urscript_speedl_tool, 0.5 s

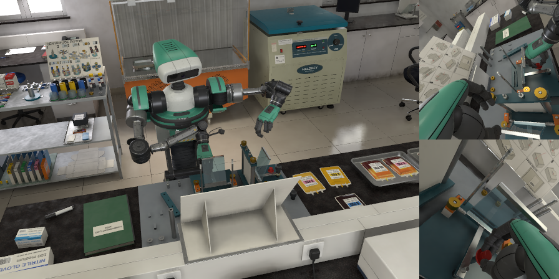R -54 1095 1483, -6 99 -8, 20 -7 -98, 9, tips 13 33 124, 23 57 125, 6 57 125, -10 44 56, -22 42 51. L 217 873 1464, -1 100 0, 74 1 67, 35, tips 15 -22 125, 24 -72 125, 6 -72 125, -10 -40 66, -22 -39 60. Base. Camera 1187, -2 52 85, 100 4 0

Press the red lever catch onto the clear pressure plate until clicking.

speedl(in_tool([0.002, 0.000, 0.012, 0.00, 0.00, 0.00]), a=5) # right
rq_move(255) # right
set_thumb([0.002, 0.000, 0.000]) # right
set_index([0.000, 0.000, 0.000]) # right
set_middle([0.000, 0.000, 0.000]) # right
set_ring([0.000, 0.000, 0.000]) # right
set_little([0.000, 0.000, 0.000]) # right
speedl(in_tool([0.000, 0.000, 0.000, 0.00, 0.00, 0.00]), a=5) # left
rq_move(164) # left
set_thumb([0.000, 0.000, 0.000]) # left
set_index([0.000, 0.000, 0.000]) # left
set_middle([0.000, 0.000, 0.000]) # left
set_ring([0.000, 0.000, 0.000]) # left
set_little([0.000, 0.000, 0.000]) # left
set_base([0.000, 0.000, 0.000])
